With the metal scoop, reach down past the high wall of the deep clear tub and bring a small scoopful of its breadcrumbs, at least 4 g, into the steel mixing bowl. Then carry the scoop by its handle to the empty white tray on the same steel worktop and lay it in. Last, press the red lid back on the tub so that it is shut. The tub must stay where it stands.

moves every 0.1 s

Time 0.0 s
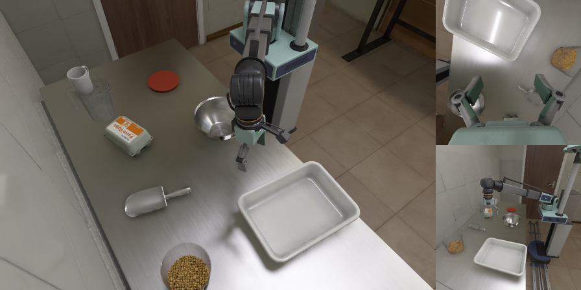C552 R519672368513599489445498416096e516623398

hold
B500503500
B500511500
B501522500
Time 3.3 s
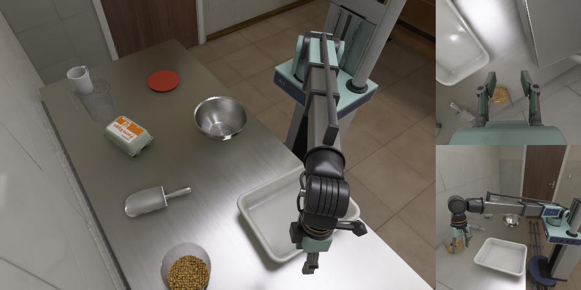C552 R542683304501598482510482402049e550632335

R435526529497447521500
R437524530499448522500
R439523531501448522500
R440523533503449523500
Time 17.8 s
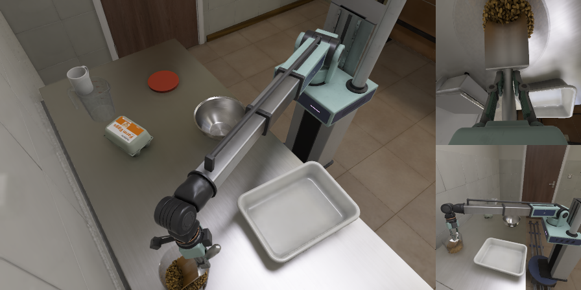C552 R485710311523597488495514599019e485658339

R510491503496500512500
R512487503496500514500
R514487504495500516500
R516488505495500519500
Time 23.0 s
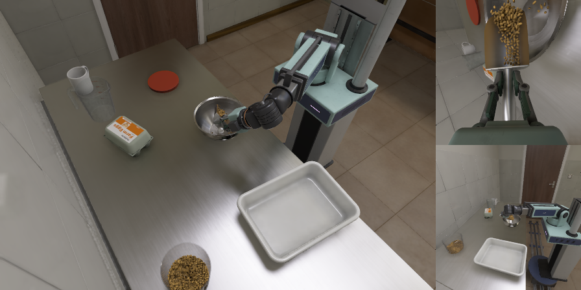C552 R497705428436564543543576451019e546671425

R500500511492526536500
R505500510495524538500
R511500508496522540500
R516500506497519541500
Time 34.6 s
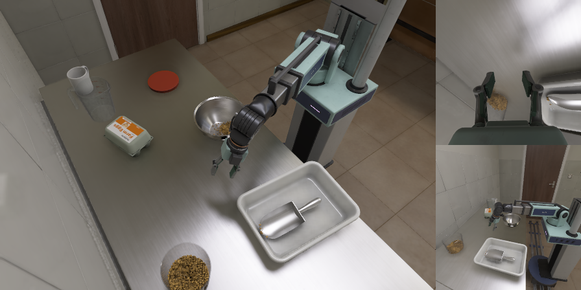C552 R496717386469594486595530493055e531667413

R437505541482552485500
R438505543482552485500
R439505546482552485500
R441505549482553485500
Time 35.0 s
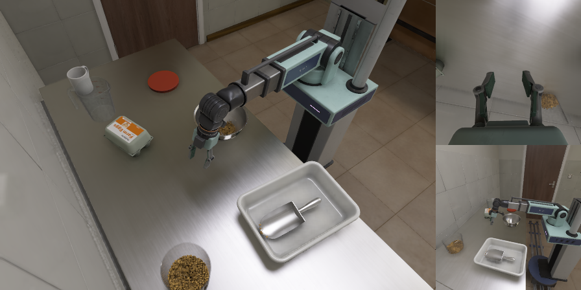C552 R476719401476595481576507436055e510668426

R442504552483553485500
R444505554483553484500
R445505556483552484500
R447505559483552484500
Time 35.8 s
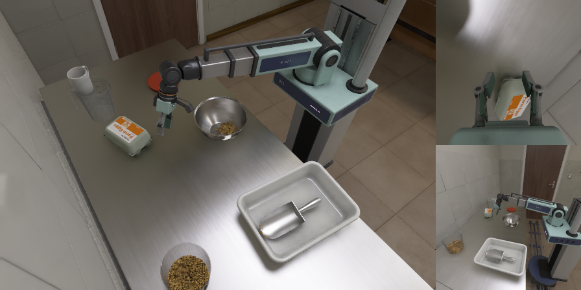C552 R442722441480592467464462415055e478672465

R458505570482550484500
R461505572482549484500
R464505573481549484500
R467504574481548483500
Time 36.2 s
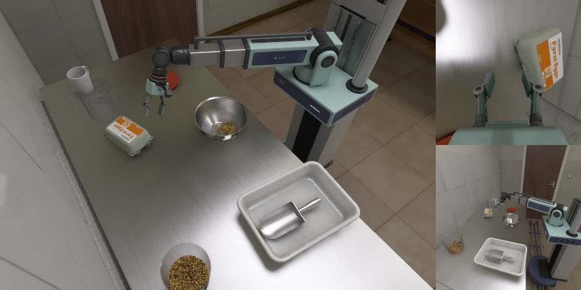C552 R429724465476588459419459459055e468675489

R470504576481547483500
R472504577481546484500
R475503578480545484500
R478503579479545485500
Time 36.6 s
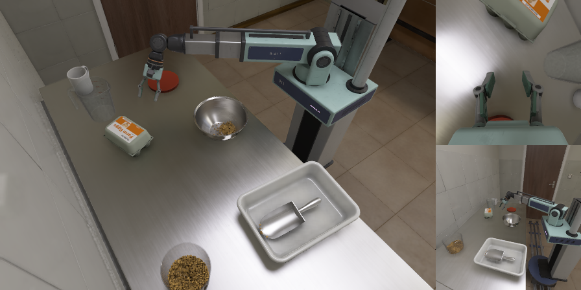C552 R420725491469583454405473515055e463678513

R481504578479543485500
R485510574480540486500
R488517565482534488500
R491530544488524491500
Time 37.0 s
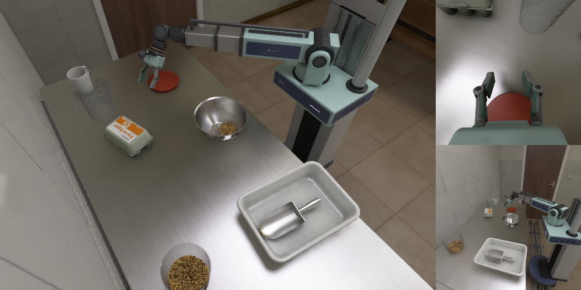C552 R416729515460577451419496559055e463683536

R495538523493513495500
R497532507
hold
hold
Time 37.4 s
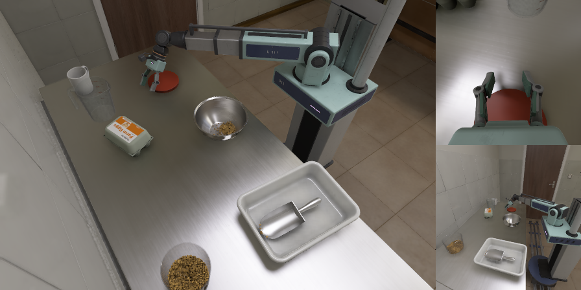C552 R415738518458576450424500565055e463693541

hold
R500501500
hold
R501506501
R502514503
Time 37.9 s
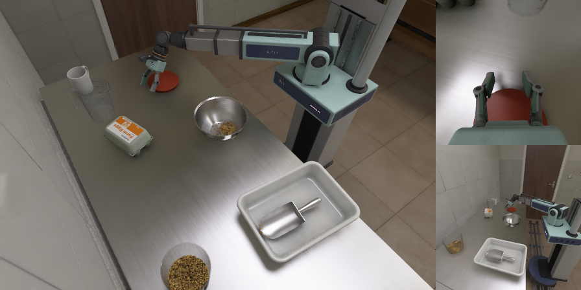C552 R415738518458576451424500565055e463693541

R507518508
R512513515
R519506523
R525502531
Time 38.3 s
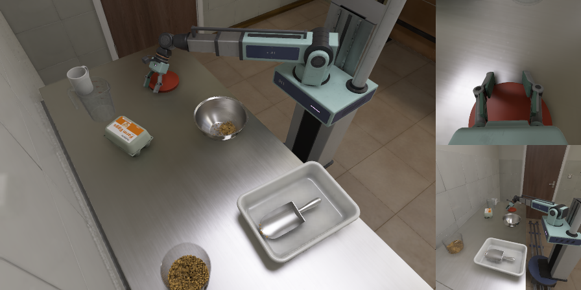C552 R418743522458576451424500565055e466697544

R530501536
R532501539
R532501539
R532500539
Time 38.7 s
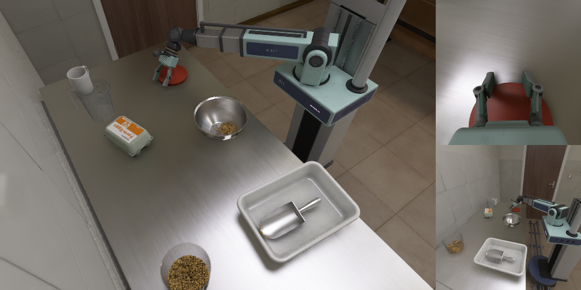C552 R428743535458576451424500565055e476697554

R532500539
R532500539
R532500539
R532500539
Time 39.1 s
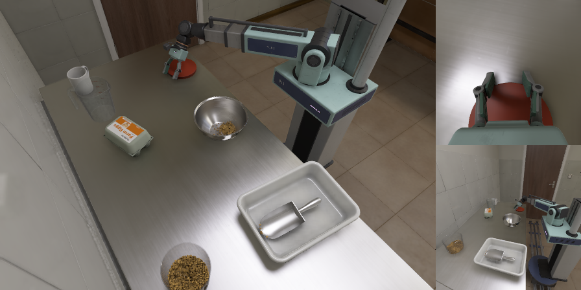C552 R439743547458576450424500565055e485697565

R530500535
R525500529
R517500520
hold
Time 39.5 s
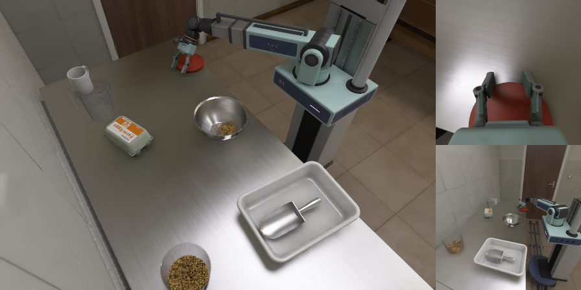C552 R448743558458576451424500565055e493697573

hold
hold
hold
R503482505501496505500
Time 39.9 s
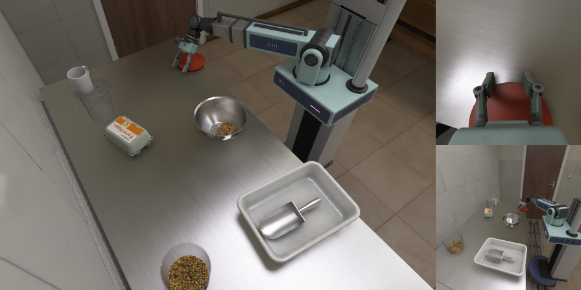C552 R449743559458576451424500565055e494697574

R508465512501492511500
R521462523501486520500
R532474533502482526500
R541488540504481532500
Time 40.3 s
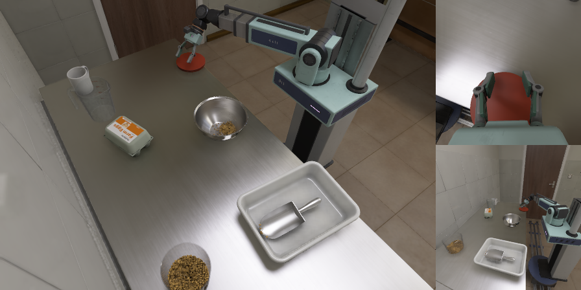C552 R456732566451568445417481552055e502692581

R545495542506483536500
R546496541509485537500
R545496539511488538500
R544494538514491538500
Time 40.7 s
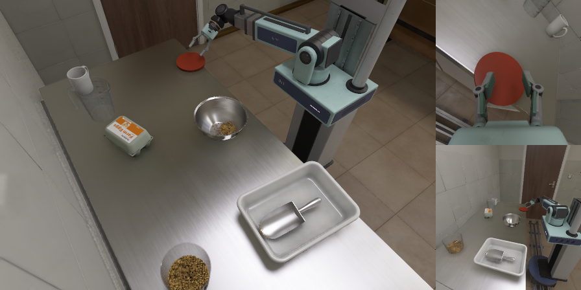C552 R472731580435549442426442534055e522699593

R543495535515493538500
R537501530515494538500
R529510523515494538500
R518523514514495537500
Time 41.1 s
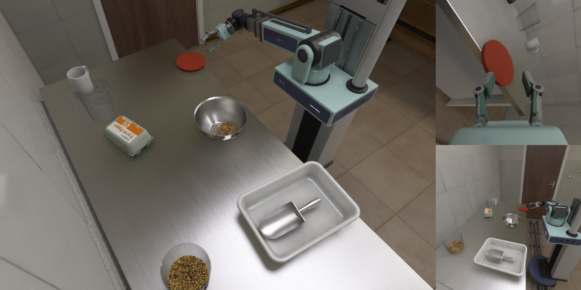C552 R484732589422527443457411517055e540708600

R509533507513495536500
R502539502512497534500
R498539500511499531500
R494528495507500522500
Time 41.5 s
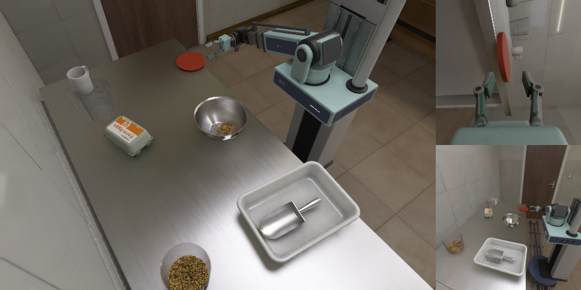C552 R485744590418504443493400503055e543729603

R489516491504500512500
R485506489
R485502489501500501500
R489500492
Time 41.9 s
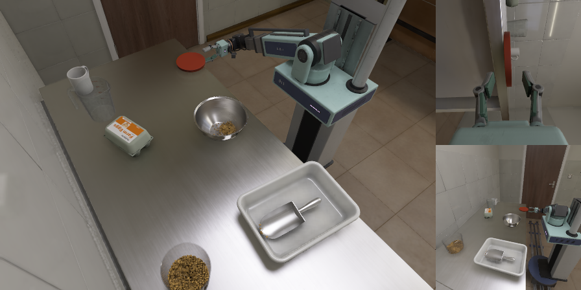C552 R480747587418500443500400500055e540736601

hold
hold
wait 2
R500500500500500500460
R500500500500500500460
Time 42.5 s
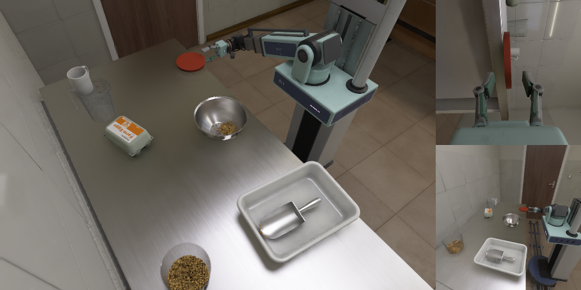C552 R479746586418500443500400500055e539736600

R499500500500500500460
R500500500500500500460
R500500500500500500465
hold
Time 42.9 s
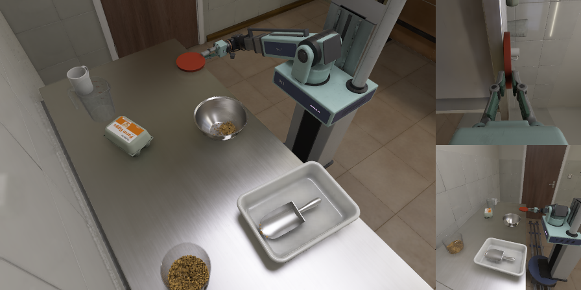C552 R479746586418500443500400500012e539736600

hold
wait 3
R494485496
R487468492
R478448487
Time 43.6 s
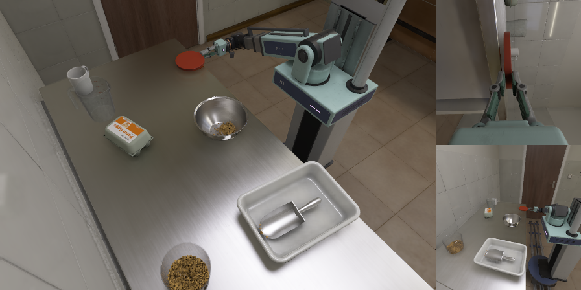C552 R478743585418500443500400500012e538732599

R472438483500500500500
R468433477500499500500
R465434468
R465442455500496501500
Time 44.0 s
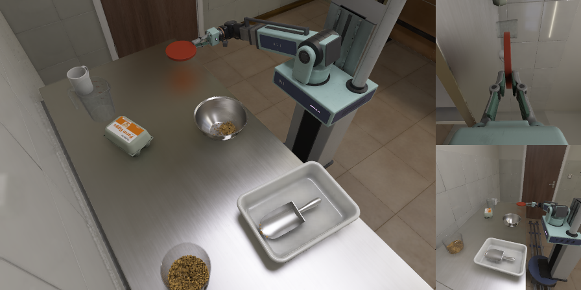C552 R468722578418501442499400499012e530714593

R466454442499494501500
R469470431499491501500
R472483424499489501500
R477492419499488501500
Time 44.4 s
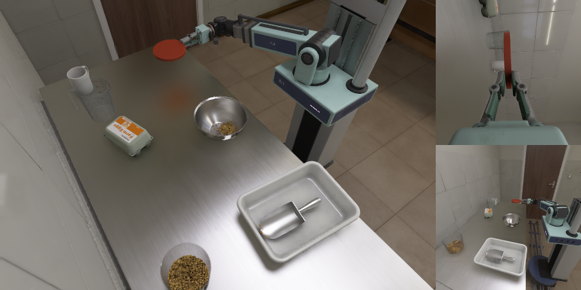C552 R456709558423500436500400500012e519704578

R481496417500487500500
R486498415500486500500
R490499415500486500500
R494500414500486500500
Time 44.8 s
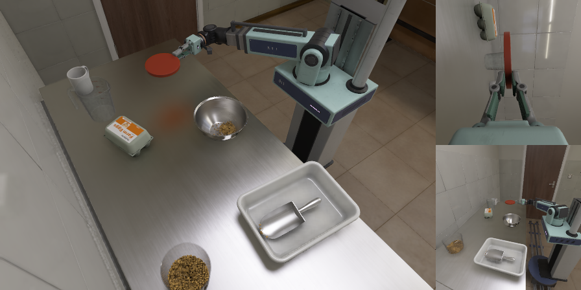C552 R450708530434500425500400500012e509703561

R498500414500486500500
R501499414500486500500
R503499414500486500500
R504500414500486500500
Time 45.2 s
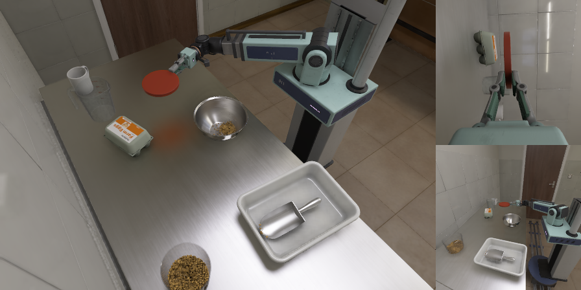C552 R449707502446500416500400500012e503702542

R505501414500485500500
R505501414501485500500
R505501414501484500500
R505502414501484500500
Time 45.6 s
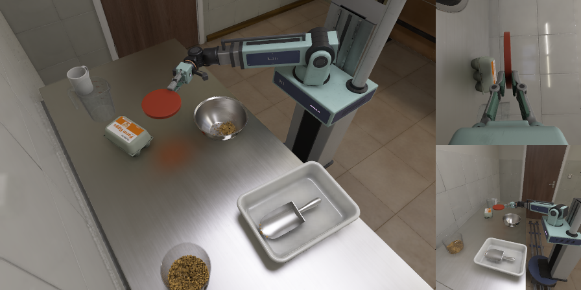C552 R450707473461501408500400499012e497702523

R505502415501484500500
R504502415502484500500
R504502414502485499500
R503502414502485499500
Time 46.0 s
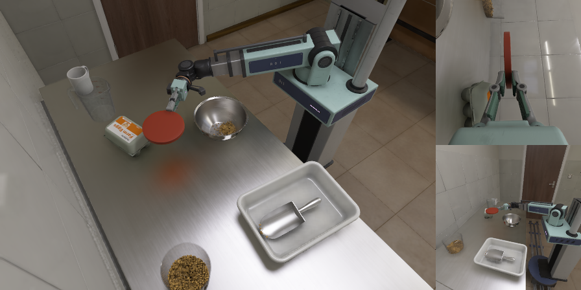C552 R451707445478503402500400497012e488702502

R503503414502485499500
R502503415502484500500
R501502415502485500500
R501501414503485500500
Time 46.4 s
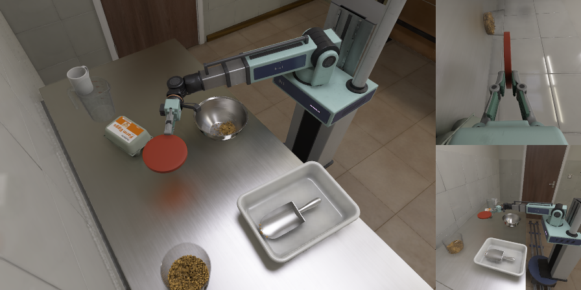C552 R451708417495505400500400495012e478701480

R501501414503486500500
R501500414503486501500
R502500415503486501500
R505499415503486501500
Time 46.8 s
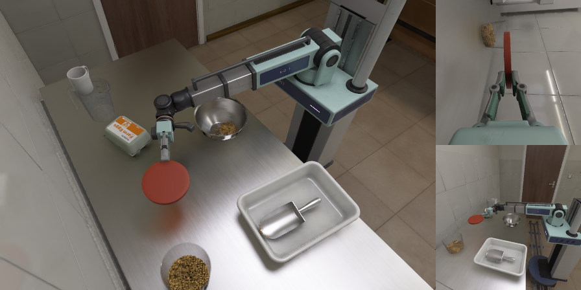C552 R451707389511508401501400492012e468700455

R508498416503487500500
R511497416502488500500
R514497417502488500500
R518496417502488501500
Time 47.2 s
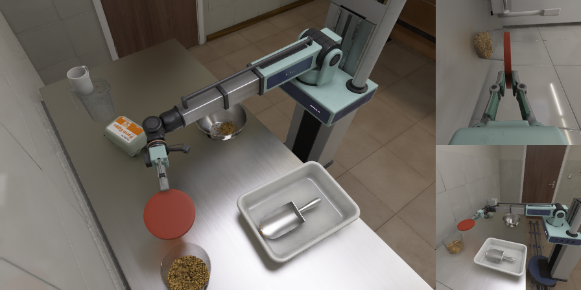C552 R454706361525512404503401489012e461698428

R521495418503488501500
R524494419503489501500
R525494425503490501500
R519496446501493501500
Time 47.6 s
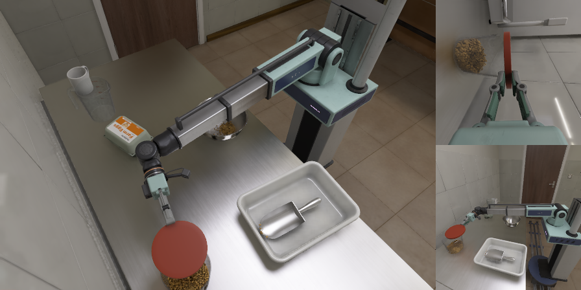C552 R461705334538515409505401486012e459694401

R511498472
hold
R501499500
hold
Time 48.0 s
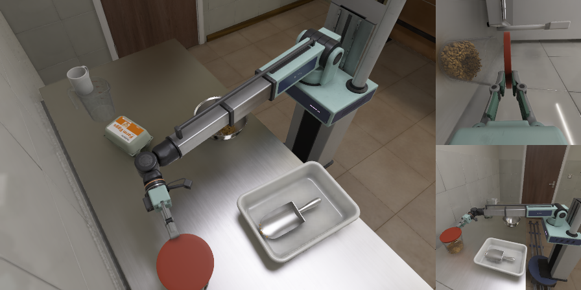C552 R463704326541515410507401486012e459694394

hold
R500503498503500501500
R500506496505500502500
R501509495505500502500
R501510497504500502500
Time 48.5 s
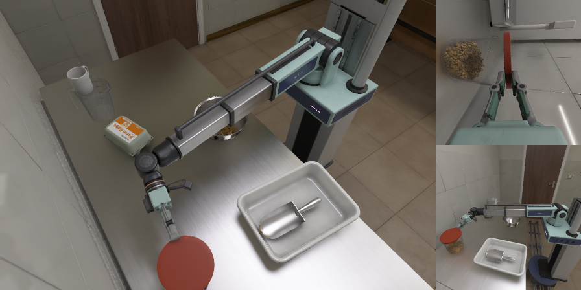C552 R463706325540520411508402482012e460693392

R500509499
R499507501
R498505504500500500500
R497505506498500499500
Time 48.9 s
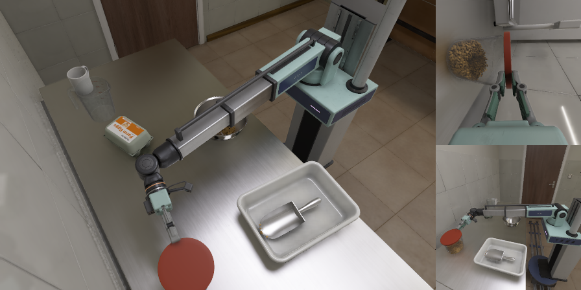C552 R463708325540522411509402480012e460694392

R496508508494500497500
R496513507491500496500
R497517506489500494500
R498517504488500494500
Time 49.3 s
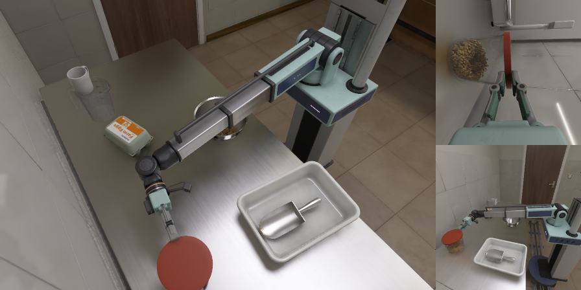C552 R462712328541513410505401488012e458702395

R499516502489500495500
R500514501491500496500
R500509500494500497500
hold
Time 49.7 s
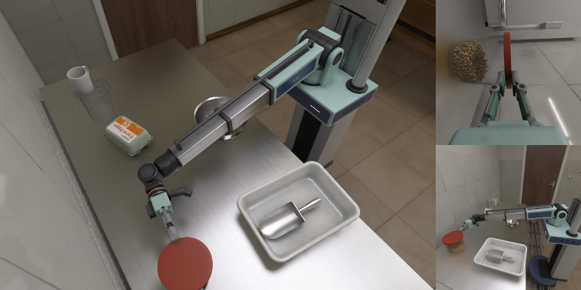C552 R462717328541501409500400499012e458712396

R500501500
hold
hold
R500500500500500500518
hold
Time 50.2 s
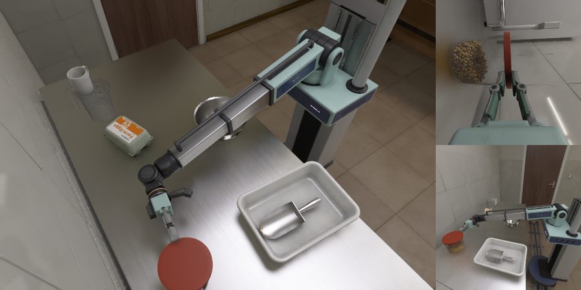C552 R462717328541499409499400501012e458713396

hold
hold
hold
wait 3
R498500505
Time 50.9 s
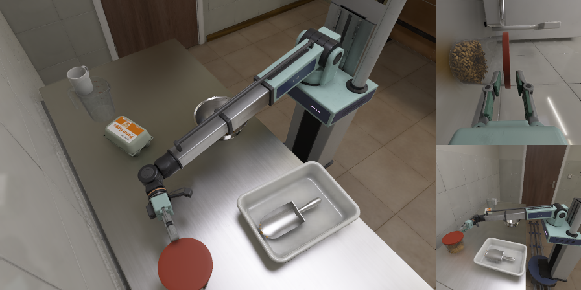C552 R462717328541499409499400501030e458713396

R494500514
R492493518505499503500
R495482514512498506500
R499471505519497509500
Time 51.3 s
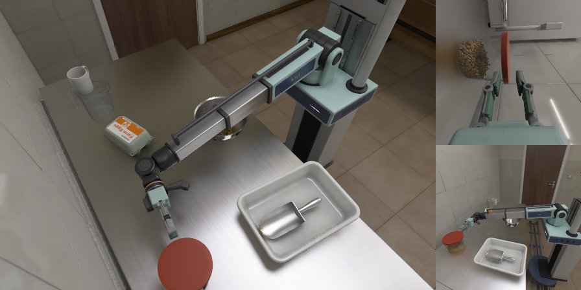C552 R460714333542507410503400493030e456709400

R502466499524498511500
R505470491528499513500
R510479479531500514500
R517490466533499515500
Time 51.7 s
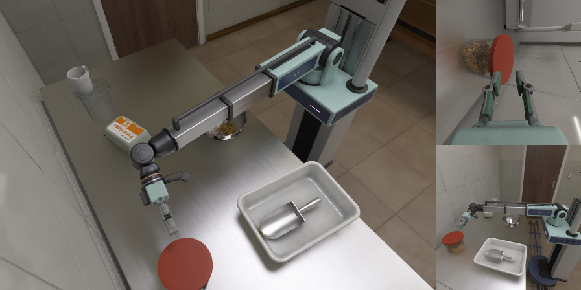C552 R462705329540541418517409462030e458684394

R522499455534499515500
R523503450533500516500
R523501449532502518500
R518499459525503516500
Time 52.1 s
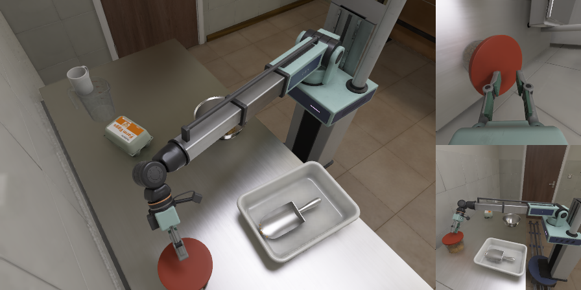C552 R470705313530575441531434432030e468667369

R511497475516502511500
hold
hold
hold
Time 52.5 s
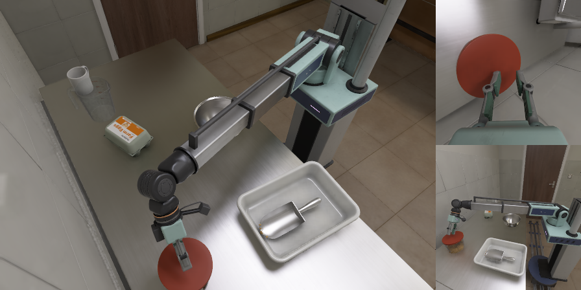C552 R471704309524582448534443425030e474660357

hold
R500500500499500500470
hold
hold
hold
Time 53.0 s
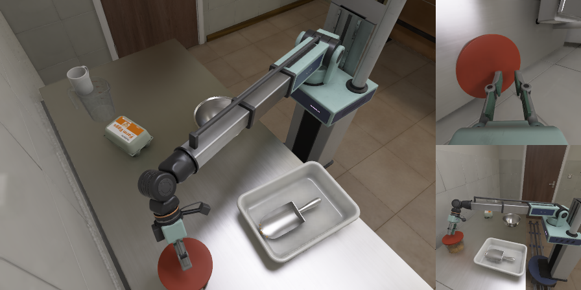C552 R471704309524582448534443426015e474661358

hold
hold
R500504500
R500510500
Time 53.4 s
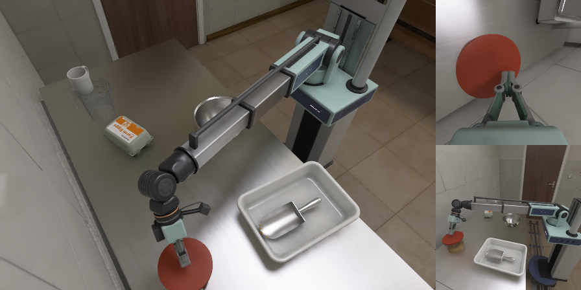C552 R471705309524582448534442426000e474661358

R500516501
R500518501
R500518501
R499516500
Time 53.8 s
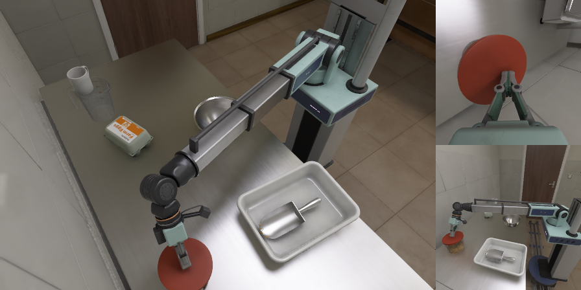C552 R471711309524582448534442426000e474666358

R499514500
R500513500
R500515500
R500519500
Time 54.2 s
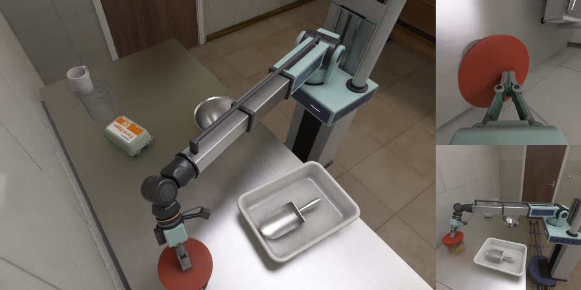C552 R471712309524581446534441426000e474668358

R500520500
R500520500
R500513500
R500501499
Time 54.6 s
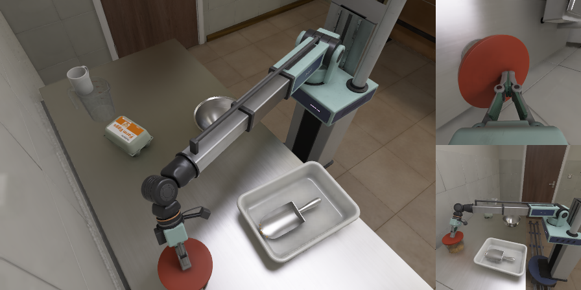C552 R471712309524581446534441427000e473669359

R500488499
R500476498
R501472498
R501479500
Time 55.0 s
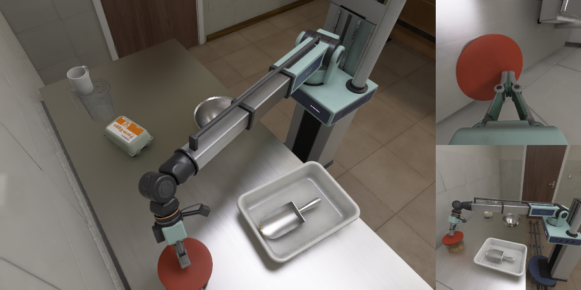C552 R471706309524582447534442426000e474663358

R500491500
hold
hold
hold
